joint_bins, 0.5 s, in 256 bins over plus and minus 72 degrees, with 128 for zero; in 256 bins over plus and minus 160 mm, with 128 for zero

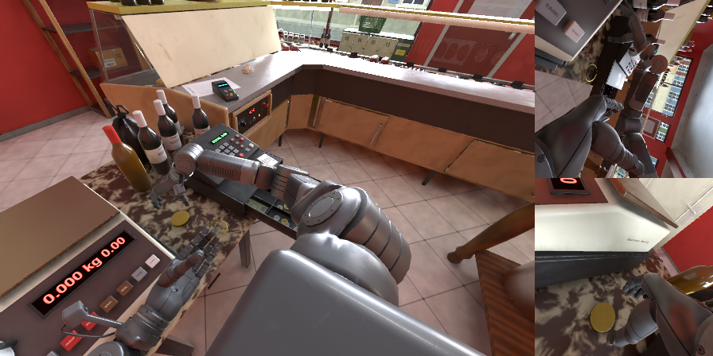R joints 39 43 -35 86 64 -62 -19, 543 -268 101, -1 0 -100, 79 62 -1, 81, tips 15 -1 125, 21 94 125, 4 95 125, -12 95 121, -27 95 107. L joints 48 26 -90 119 -37 -7 -132, 257 -172 283, -27 -81 52, -50 57 65, 96, tips 15 12 123, 21 -106 124, 4 -106 125, -13 -107 122, -28 -104 102. Torso joints 280. Camera 59 -72 673, 34 -62 -71, -86 -52 4

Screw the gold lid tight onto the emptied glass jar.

128 128 128 128 128 128 128 214 128 128 128 128 128 128 128 128 128 128 128 128 128 128 128 155 100 102 120 156 74 108 255 128 128 128 128 128 128 128 128 128 128 128 128 128 128 128 128
